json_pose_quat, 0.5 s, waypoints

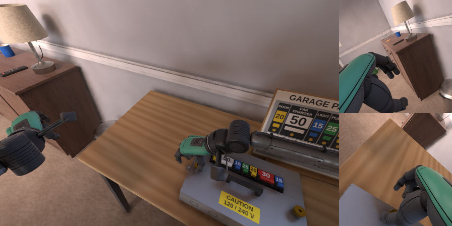R 378 -87 84, 0 0 -100, 52 86 0, 34, tips 20 10 125, 15 76 125, 6 43 74, -10 40 66, -21 39 59. L 466 359 197, 52 17 -84, -57 -66 -48, 48, tips 15 -15 124, 24 -78 125, 6 -78 125, -10 -40 66, -21 -39 60. Base. Camera 121 -6 554, 74 -5 -67, -6 -100 0
{"right": {"position": [0.378, -0.087, 0.084], "rotation": [0.000, 0.268, 0.964, 0.002], "gripper": 0.034, "thumb": [0.020, 0.010, 0.125], "index": [0.015, 0.076, 0.125], "middle": [0.006, 0.043, 0.074], "ring": [-0.010, 0.040, 0.066], "little": [-0.021, 0.039, 0.059]}, "left": {"position": [0.466, 0.359, 0.197], "rotation": [0.183, -0.886, 0.368, -0.216], "gripper": 0.048, "thumb": [0.015, -0.015, 0.124], "index": [0.024, -0.078, 0.125], "middle": [0.006, -0.078, 0.125], "ring": [-0.010, -0.040, 0.066], "little": [-0.021, -0.039, 0.060]}, "base": [0.000, 0.000, 0.000]}

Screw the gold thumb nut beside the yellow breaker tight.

{"right": {"position": [0.404, -0.095, 0.085], "rotation": [0.003, 0.267, 0.964, 0.003], "gripper": 0.018, "thumb": [0.011, 0.026, 0.123], "middle": [0.006, 0.044, 0.074], "little": [-0.022, 0.039, 0.059]}, "left": {"position": [0.467, 0.359, 0.196], "rotation": [0.183, -0.886, 0.368, -0.215], "index": [0.024, -0.077, 0.125], "little": [-0.021, -0.039, 0.059]}}
